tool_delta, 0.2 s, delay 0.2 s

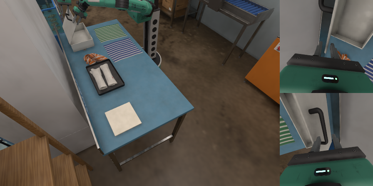R -710 675 1461, -25 96 -13, -84 -28 -46, 40. L -585 698 1319, -59 74 -31, 65 67 36, 27. Base. Camera 967, -1 80 60, 100 1 0

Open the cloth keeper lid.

R499490477500500500500 L500500500500500500500 B500500500
